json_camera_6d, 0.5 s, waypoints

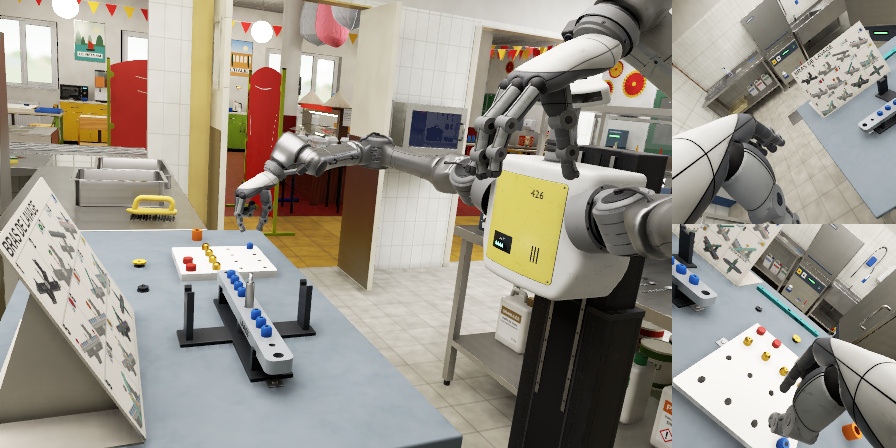R -223 6 1418, -8 97 22, -88 3 -47, 16, tips 15 28 134, 17 74 136, 7 47 80, -11 43 72. L 210 -65 600, -8 97 23, 92 -1 38, 104, tips 9 10 133, 25 -112 135, 7 -113 135, -11 -113 131. Base. Camera 440, 9 -97 -23
{"right": {"position": [-0.223, 0.006, 1.418], "rotation": [0.468, 0.234, -0.852, -0.879, 0.031, -0.475], "gripper": 0.016, "thumb": [0.015, 0.028, 0.134], "index": [0.017, 0.074, 0.136], "middle": [0.007, 0.047, 0.080], "ring": [-0.011, 0.043, 0.072]}, "left": {"position": [0.210, -0.065, 0.600], "rotation": [-0.375, -0.243, 0.895, 0.923, -0.009, 0.385], "gripper": 0.104, "thumb": [0.009, 0.010, 0.133], "index": [0.025, -0.112, 0.135], "middle": [0.007, -0.113, 0.135], "ring": [-0.011, -0.113, 0.131]}, "base": [0.000, 0.000, 0.000]}

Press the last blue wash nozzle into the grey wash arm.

{"right": {"position": [-0.238, 0.035, 1.484], "rotation": [0.456, 0.239, -0.857, -0.885, 0.025, -0.464], "gripper": 0.016, "thumb": [0.015, 0.028, 0.134], "index": [0.016, 0.074, 0.136], "middle": [0.007, 0.047, 0.081], "ring": [-0.011, 0.043, 0.071]}, "left": {"position": [0.210, -0.065, 0.600], "rotation": [-0.375, -0.243, 0.895, 0.923, -0.009, 0.385], "gripper": 0.104, "thumb": [0.009, 0.010, 0.133], "index": [0.025, -0.112, 0.135], "middle": [0.007, -0.113, 0.135], "ring": [-0.011, -0.113, 0.131]}, "base": [0.000, 0.000, 0.000]}
